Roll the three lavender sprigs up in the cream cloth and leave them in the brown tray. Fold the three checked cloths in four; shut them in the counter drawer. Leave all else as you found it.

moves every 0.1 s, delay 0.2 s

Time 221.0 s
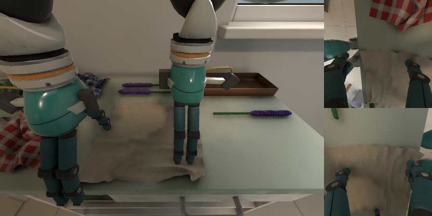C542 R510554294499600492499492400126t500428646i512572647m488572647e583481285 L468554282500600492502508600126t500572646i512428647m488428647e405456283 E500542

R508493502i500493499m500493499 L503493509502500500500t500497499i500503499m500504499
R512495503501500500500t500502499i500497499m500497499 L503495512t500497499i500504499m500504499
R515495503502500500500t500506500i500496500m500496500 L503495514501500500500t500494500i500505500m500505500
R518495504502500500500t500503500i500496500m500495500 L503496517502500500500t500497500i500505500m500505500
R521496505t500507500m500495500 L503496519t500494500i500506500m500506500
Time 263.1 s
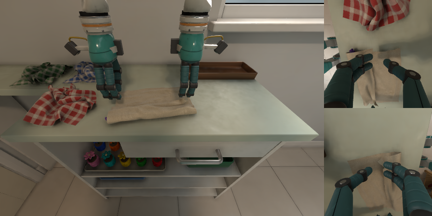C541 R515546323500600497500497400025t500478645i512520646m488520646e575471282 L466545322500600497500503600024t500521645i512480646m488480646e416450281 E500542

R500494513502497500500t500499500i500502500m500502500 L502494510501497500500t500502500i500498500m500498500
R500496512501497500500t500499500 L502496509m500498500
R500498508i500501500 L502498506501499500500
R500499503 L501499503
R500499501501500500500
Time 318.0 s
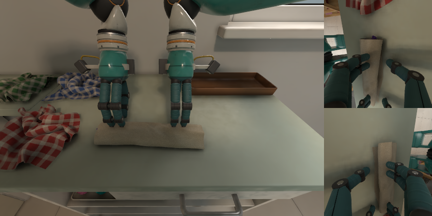C541 R505554302499590457498457410036t500473645i512526647m488526647e565483286 L471553304499591458502542591036t500527645i512474647m488474647e420462289 E500542

R499501494493500500500t500502500i500498500m500498500 L511500495492500500500t500490497i500508498m500508498
R499500495495500499500t500503499i500497499m500497499 L508500496494500500500t500499500i500501500m500501500
R499501496497500500500t500509497i500492498m500493498 L504501498496500500500t500493498i500505499m500506499
R500504498498500500500t500501500i500499500m500499500 L501504499497500500500t500502502i500500501m500499501
R501505499t500505499i500496499m500496499 L500505499498500500500t500498500i500502500m500502500
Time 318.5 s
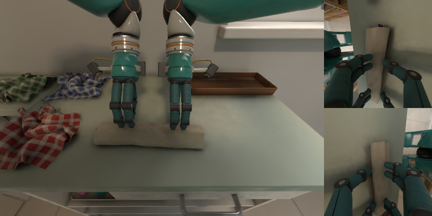C541 R504554299499584446498446416026t500478644i512521646m488521646e562485285 L476552302499585447502553585023t500520644i512480645m488480645e427467290 E500542

R500505499t500495502i500503501m500503501 L500505500499500500500t500503502i500499501m500498501
Rt500501500i500499500m500499500 Lt500498500i500501500m500502500
Rt500505499i500496499m500496499 Lt500494498i500505499m500505499
Rt500506499i500494499m500494499 Lm500506499
Lt500497499i500504499m500504499
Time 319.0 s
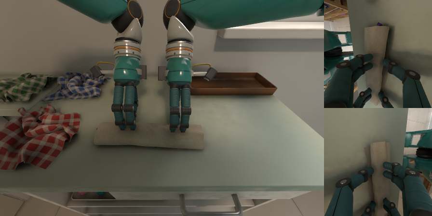C541 R504555298499584445498445416019t500482644i512519645m488519646e562487285 L476554302499583445502555583020t500518644i512481646m488481646e428469290 E500542

Rt500501500i500497500m500497500 Lt500500501i500501500m500501500
Rt500499501i500498500m500498500 Lt500502502i500499501
Ri500499500m500499500 Lm500499501
Rt500498501i500499500 Lt500502501i500498501m500498501
R500502501502500500500t500496502i500502501m500502501 L500501500501500500500t500503501i500497501m500497501
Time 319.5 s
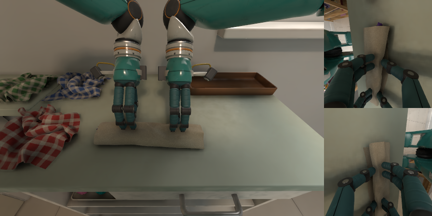C541 R504555298499584445498445417013t500486644i512516646m488516646e562487285 L476554301499583445502555583014t500516644i512484645m488485645e428470290 E500542

R500503501t500493502i500504501m500504501e502496500 L500502500502500500500t500506501i500496501m500495501
R501503501502500500500i500504501m500504501 L500502501502500500500i500496501
R501503501502500500500t500493501i500503500 L500502501t500508501i500497500
Rt500492501i500502500m500502500 Lt500508502m500498500
Rt500490502 Lt500509502
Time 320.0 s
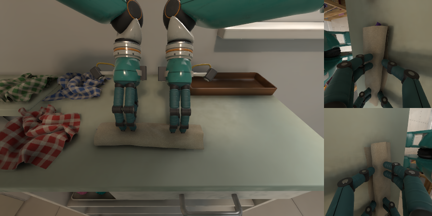C541 R504556298499585447498447415019t500484644i512520647m488520647e562486285 L476555302499585447502553585019t500517644i512480647m488481647e428469290 E500542

Rt500489503i500501500 Lt500510503
Rt500489503 Lt500511503
R500503501t500487503 Lt500512503m500499500
R500503501501500500500t500485503m500501500 L500502501502500500500t500514503i500499500m500498500
R500503502503500500500t500484504 L500502501503500500500m500499500
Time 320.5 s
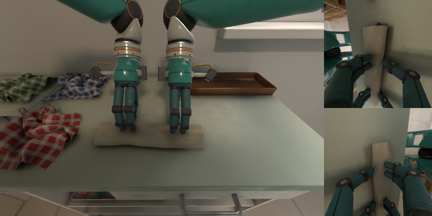C541 R504556298499585447498447415022t500483643i512522647m488522647e563486285 L476555302499585447502553585022t500518644i512479646m488479647e428469290 E500542

R501502502505500500500t500482504i500502500m500502500 L499503502504500501500t500517503i500497500m500498500
R501503502506501500500t500482504i500501500m500501500 L499503502505500501500i500499500m500499500
R501503503507500499500t500479504i500503500m500502500 L499503502507500500500t500519503i500497500m500497500
R501504504508500499500i500501500m500501500 L499504502507500500500i500499500m500499500
R501504503508500500500t500477503i500503500m500503500 L499504503507500500500t500520503i500496500m500496500
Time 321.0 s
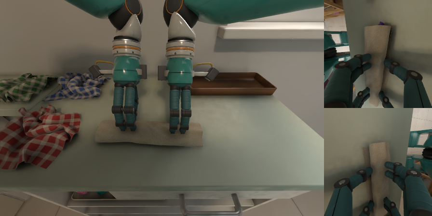C541 R504556299498589454498454411027t500479644i512523647m488523647e565485286 L477554302499588453502547588028t500522644i512477646m488477647e426466290 E500542

R501504503507501500500t500480503i500501500m500501500 L499504503507500500500i500498500m500498500
R501504503506501500500t500477502i500503500m500503500 L499504502506500500500t500520502i500496500m500495500
R501505502505500499500 L499505502504500500500t500519502i500497500m500496500
R501505502503500499500 L499505502503500500500i500497500m500496500
Li500499500m500498500
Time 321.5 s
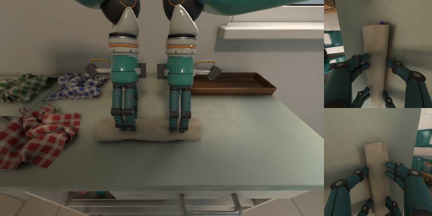C541 R504555300499594467498467406039t500469645i512526647m488526647e569482286 L477554303500593465502535593040t500530645i512473647m488473647e423461290 E500542

Rt500487502m500501500 Lt500501500i500503499m500504499
R502506501t500489502 Lt500490498i500509498m500509498
Rt500490502 Lt500482496i500514497m500515497
Rt500491502 L499504500t500482496i500514497m500514497
Rt500492502 Lt500488497i500511498m500511498
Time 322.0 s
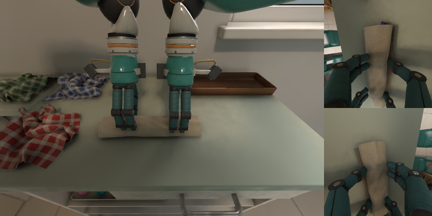C541 R504555300499595470498470405044t500466645i512527647m488527647e570481286 L477554304500594467502533594035t500527644i512475646m488475646e423460290 E500542

Rt500494502 Lt500495499i500508499m500507499
Rt500495502 Lt500499501i500505500m500504500
Rt500496502 Lt500504502i500500501m500498502
Rt500496502 L500501500t500506503i500498502m500496503
Rt500497501 Lt500504502i500498501m500497502
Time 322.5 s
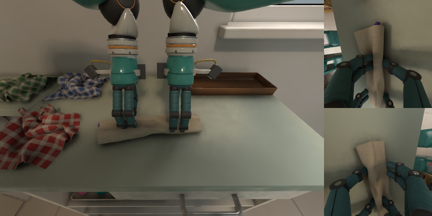C541 R504555301499595470498470405043t500468646i512527647m488528647e570481286 L476555304500594466502534594018t500518643i512482645m488484644e423461290 E500542

Rt500497501 Li500499501
Rt500494501i500504500m500504500 Lt500505501i500495500m500492501
R501503499500500500500t500492500i500505500m500505500 L499499500502500500500t500514501i500487501m500483501
R501500499502500500500t500493500i500504500m500503500 L498496501504500500500t500508501i500496500m500489501
R501498501505500499500t500488500i500507500m500507500 L498494501506500501500t500515500i500491500m500486500
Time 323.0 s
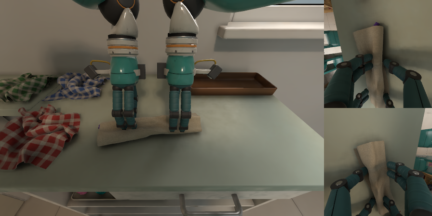C541 R504555301499595470498470405043t500468646i512529647m488529647e570481285 L476555304500594467502533594025t500522645i512479646m488480646e423461290 E500542

R501496502507500499500t500492500i500503500m500503500 L498494500507500500500t500507500i500497500m500498500
R500496501508500500500i500507500m500507500 L496496499508500500500t500510500i500488500m500492500
R500499499508500500500t500500499i500506500m500506500 L494499497508500500500t500501500i500494500m500498500
R501501499508500500500t500500499i500507500m500507500 L492501496509500500500t500506500i500489500m500492500e494485497
R501502499507500500500t500499500i500506500m500506500 L492503496510500500500t500502500i500496500m500497500
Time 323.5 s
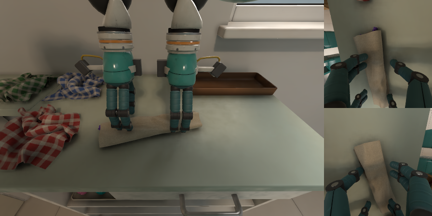C541 R504553301500598482498482402061t500457646i512536647m488536647e572479285 L475552304499598479502521598054t500538646i512467647m488466647e419454289 E500542

R501502499506500500500t500497500i500505500m500505500e504495500 L493503496509500500500t500507500i500492500m500492500
R500502499506500500500 L494503496507500500500
R500504499505500500500 L496505497505500500500i500495500
R500507499503500500500 L498507498503500500500i500496500
R501508499502500500500 L499508499502500500500
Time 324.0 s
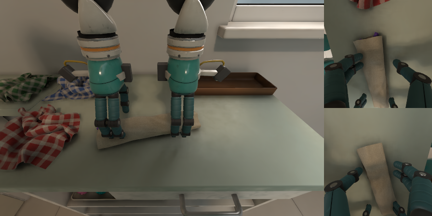C541 R505554301500600495498495400070t500456646i512543647m488543647e575476285 L471553302500600495502505600069t500544646i512457647m488457647e416447287 E500542

R500507499502500500500 L499507499502500500500
R500505499 L499505499
Li500501500
L500501500
Li500502500
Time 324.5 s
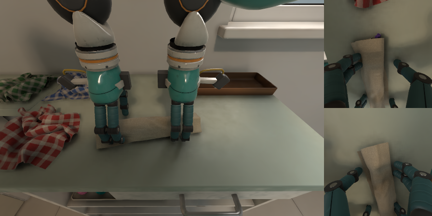C541 R505557301500600498498498400071t500455646i512544647m488543647e575478285 L471556302500600499502501600072t500545646i512454647m488456647e417448287 E500542

hold
Li500501500
hold
Rt500501500 Lt500499500m500501500
Rt500504500i500497500m500497500 Lt500496500i500503500m500503500
Rt500501500i500499500m500499500 Lt500499500i500501500m500500499
Rt500504500i500497500m500497500 Lt500496500i500503500m500503500
Rt500502500 Lt500498500i500503500
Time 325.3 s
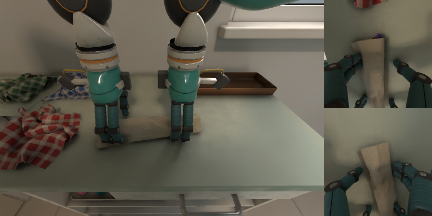C541 R505557301500600498498498400069t500457646i512543647m488543647e575478285 L471556302500600498502502600069t500543646i512457647m488457647e417448288 E500542

Rt500504500i500498500m500497500 Lt500497500i500502500
R500501499t500500499i500500499m500500499 Lt500494500i500505500m500505500
Rt500500499i500499500m500499500 Lt500500499i500502500m500501500
Rt500499500 Lt500501500i500501500
R500500500 Lt500499500i500501500m500501500
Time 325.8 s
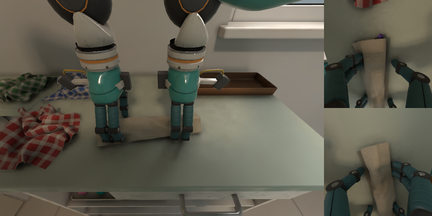C541 R505557300500600498498498400063t500460645i512541646m488540646e575478285 L471556302500600498502502600061t500539646i512460647m488461647e417448288 E500542

Rt500504500i500497500m500497500 L500500499t500499500i500502500
Rt500502500
Rt500504500
Rt500501500i500499500m500499500 Lt500499500
R500500499t500504500i500497500m500497500 Lt500498500i500502500m500502500
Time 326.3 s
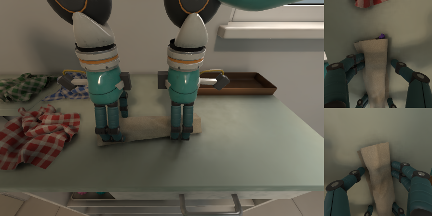C541 R505557300500600498498498400060t500461645i512538647m488538647e575478285 L471556302500600498502502600059t500538645i512462647m488462647e417448288 E500542

Rt500506499i500495499m500495499 Lt500494500i500504500m500504500
Lt500498500i500502500m500502500
Rt500505500i500495500m500495500 Lt500495499i500505499m500504499
Rt500504500i500496500m500496500 L500500499t500499500i500502500m500502500
R500500499t500504500i500496500m500496500 Lt500495499i500504499m500504499
